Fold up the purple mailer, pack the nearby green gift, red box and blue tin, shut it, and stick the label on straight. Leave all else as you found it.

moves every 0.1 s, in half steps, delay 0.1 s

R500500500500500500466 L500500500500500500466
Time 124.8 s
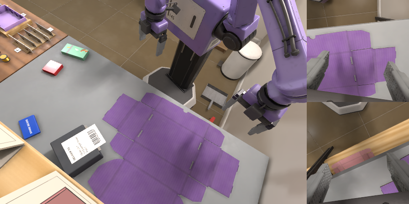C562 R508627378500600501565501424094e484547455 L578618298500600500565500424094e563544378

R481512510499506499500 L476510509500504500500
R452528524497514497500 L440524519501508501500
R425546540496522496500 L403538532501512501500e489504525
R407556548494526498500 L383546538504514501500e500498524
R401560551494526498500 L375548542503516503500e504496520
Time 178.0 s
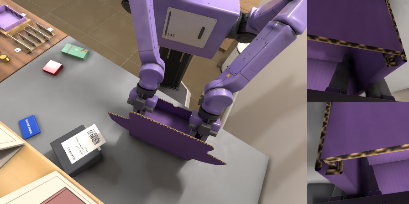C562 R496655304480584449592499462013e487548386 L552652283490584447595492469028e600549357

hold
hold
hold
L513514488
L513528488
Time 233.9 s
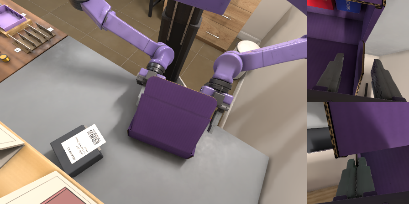C562 R499634311466526410594501465006e447587391 L550628292470557424593499463048e643563349

L552440562502504494500
L557446547505514486500
L554464518509524478500
L551476494511534472500e552486559
Re502496494 L548484479512538468500
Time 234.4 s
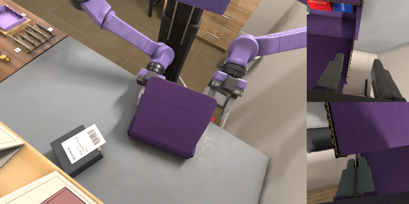C562 R499634311466526410594501465006e447587391 L559619301469562427590494456048e655559360

L548486473514540467500
L549486471514540467500
L548486473514540467500
L534482474514540467500
L517476475514540467500
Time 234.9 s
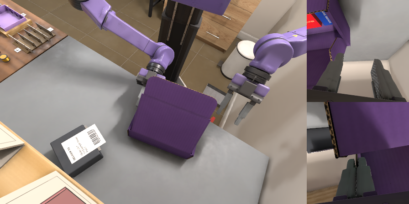C562 R499634311466526410594501465006e447586390 L569616296467575442572480434048e660557366

L496468478514542467500
L482462478514542467500
L473458479514542467500
L472458478512540465500
L472458478512540465500
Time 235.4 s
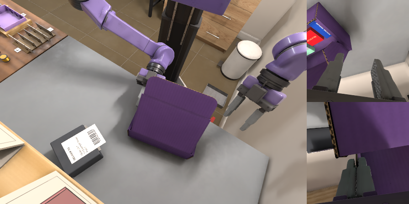C562 R499634311466526410594501465006e447586390 L568610292471586458546474415048e653551358

L472458478512540465500
L472456478514540467500e433468452
L472456478514540467500e425466452
L473456476514540467500e424468457
L470458479512540468500e421468460
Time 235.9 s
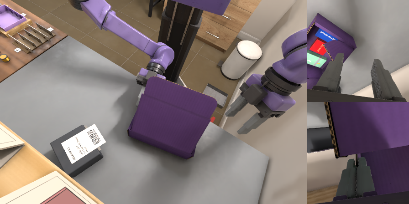C562 R499634311466526410594501465006e447586390 L563602287483594472515474405048e640544349

L461468490507542471500
L449480503501546477500
L439492515499550483500
L432496523496550486500
L414500531498540490500e445496481
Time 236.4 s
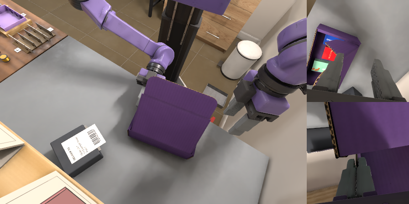C562 R499634311466526410594501465006e447586390 L554596287492597479482478404048e628540344

L396500539497528495500e431492479
L374500546e412488479
L370502551499508499500e404486482
L401510546
L446520537
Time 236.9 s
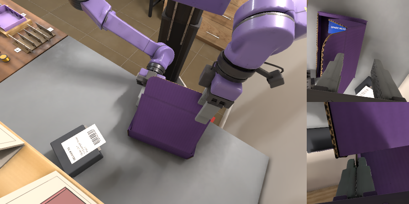C562 R499634311466526410594501465006e447586390 L533596294493597479466477409048e612538340

L486528531
L506534529
L512538526
L510544525
L507552519
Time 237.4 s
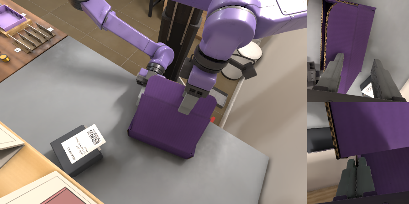C562 R499634312466526410594501465006e447587390 L529601301492597478465477409048e613538340

L508558515e508524494
L505558510e507528493
L503556503
L498550496
L498544490
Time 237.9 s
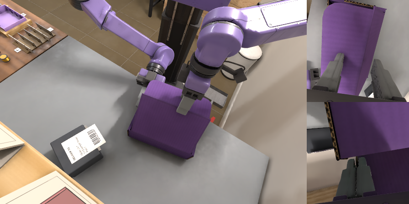C562 R499634311466526410594501465006e447586390 L530610303492597479466477409048e614542339

L495542485
L495538482
L495538482
L495534482503500500500
hold
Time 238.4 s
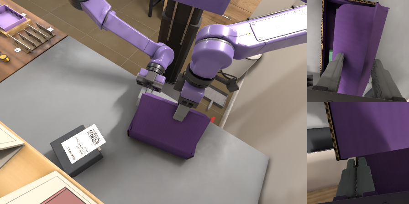C562 R499634311466526410594501465006e447586390 L529617301492598479465478409048e611545338

hold
hold
hold
R501500501500500500524 L498506493499502499490
R502500507 L498506487499506499490
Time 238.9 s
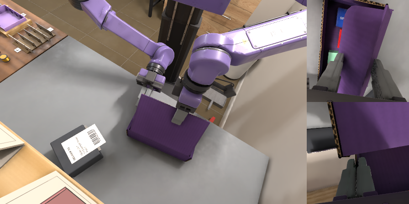C562 R499634311466526410593501465006e447586390 L529619299492598480465479409046e610546337

R508496536 L496506489500506500495
R511494566501498499500
R499494577505498497500 L498504493
R477494568510498495500 L500504497497500500500
R456496552515500495500 L503510503489500504500
